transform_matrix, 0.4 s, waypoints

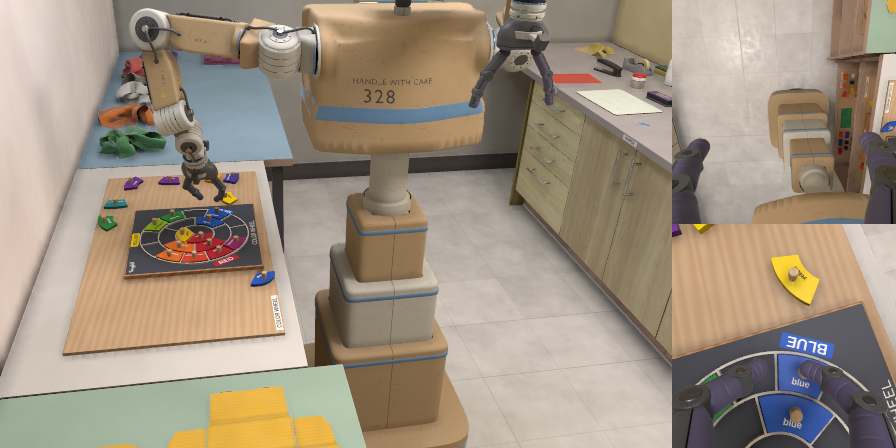R -135 -464 77, -41 14 -90, 33 94 0, 28, tips 0 -23 145, 0 22 147. L 394 109 509, 0 0 -100, 0 -100 0, 126, tips 0 75 146, 0 -74 147. Base. Camera 1490 -443 897, -85 18 -49, 19 98 3
right matrix: -0.850 0.333 -0.409 -0.135 0.300 0.943 0.143 -0.464 0.433 -0.001 -0.901 0.077; gripper: 0.028; thumb: 0.000 -0.023 0.145; index: 0.000 0.022 0.147
left matrix: 1.000 0.000 -0.001 0.394 0.000 -1.000 -0.003 0.109 -0.001 0.003 -1.000 0.509; gripper: 0.126; thumb: 0.000 0.075 0.146; index: 0.000 -0.074 0.147
base: 0.000 0.000 0.000

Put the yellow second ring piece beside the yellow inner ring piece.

right matrix: -0.899 -0.124 -0.420 -0.228 -0.114 0.992 -0.050 -0.421 0.423 0.002 -0.906 0.069
left matrix: 1.000 0.000 -0.002 0.394 0.000 -1.000 -0.002 0.109 -0.002 0.002 -1.000 0.508
